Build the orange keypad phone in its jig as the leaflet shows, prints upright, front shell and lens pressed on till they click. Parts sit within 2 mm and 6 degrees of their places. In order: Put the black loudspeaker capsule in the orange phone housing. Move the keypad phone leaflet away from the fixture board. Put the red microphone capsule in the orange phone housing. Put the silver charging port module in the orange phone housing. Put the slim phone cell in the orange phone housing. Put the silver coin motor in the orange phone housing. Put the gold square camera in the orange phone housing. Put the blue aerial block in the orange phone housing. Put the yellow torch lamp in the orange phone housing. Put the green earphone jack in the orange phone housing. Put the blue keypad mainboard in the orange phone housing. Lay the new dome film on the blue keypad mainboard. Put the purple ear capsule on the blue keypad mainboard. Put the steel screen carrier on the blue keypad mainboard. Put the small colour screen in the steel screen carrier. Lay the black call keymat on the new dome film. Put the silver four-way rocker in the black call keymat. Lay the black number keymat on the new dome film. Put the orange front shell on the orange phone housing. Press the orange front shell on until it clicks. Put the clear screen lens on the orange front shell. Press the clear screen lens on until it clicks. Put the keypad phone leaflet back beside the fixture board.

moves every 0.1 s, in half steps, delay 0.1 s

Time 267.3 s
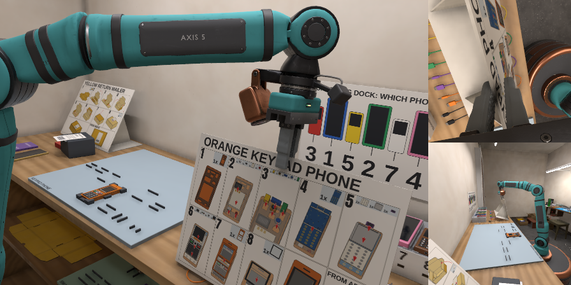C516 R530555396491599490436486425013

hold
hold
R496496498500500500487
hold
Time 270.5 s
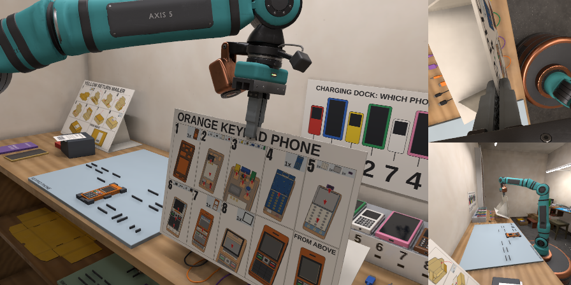C516 R515544406491599489436486425003

R419496577
R419496577
R419494577
R419494577
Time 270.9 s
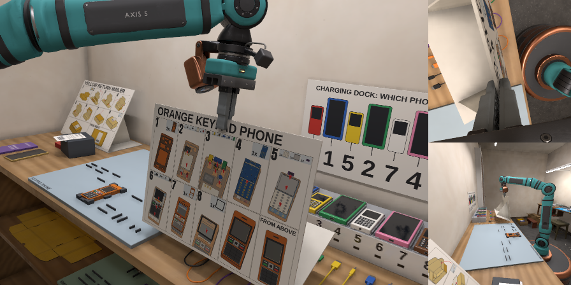C516 R501544419491599489436486425003

R419494577
R417496579
R417496579
R419496577
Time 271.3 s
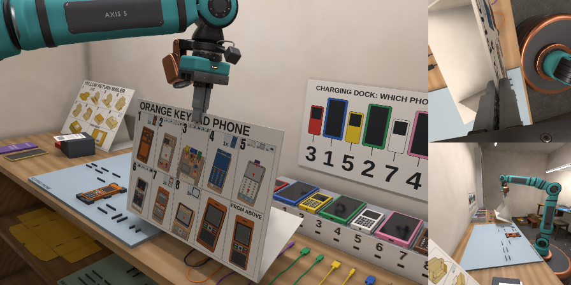C516 R488544433491599489436486425003

R419496577
R419496577
R419496577
R419496577
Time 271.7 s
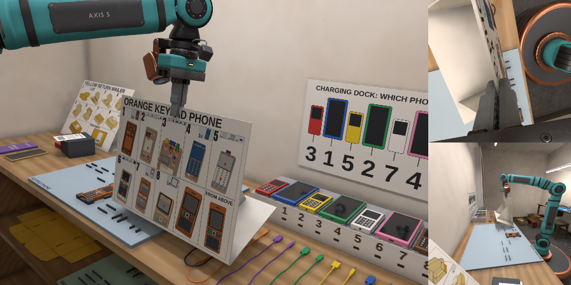C516 R475544446491599489436486425003

R419496577
R417494579
R419496577
R419496577
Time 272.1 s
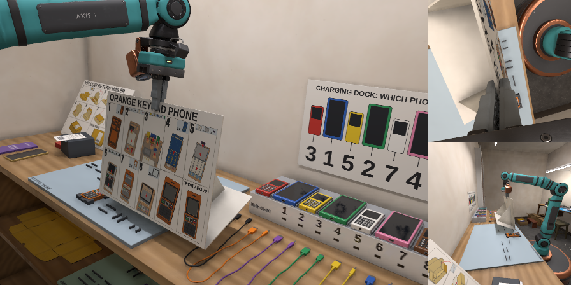C516 R462544459491599489436486425003

R419496577
R419496577
R419496577
R420496579
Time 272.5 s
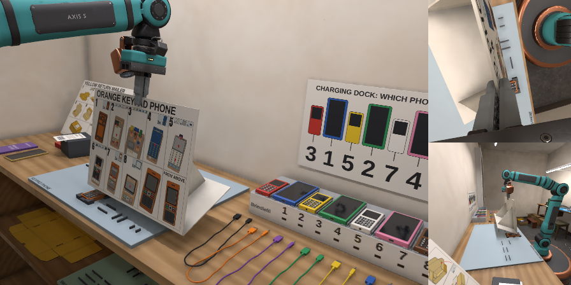C516 R448544472491599489436486425003

R420496579
R424496581
R432496587
R446496594
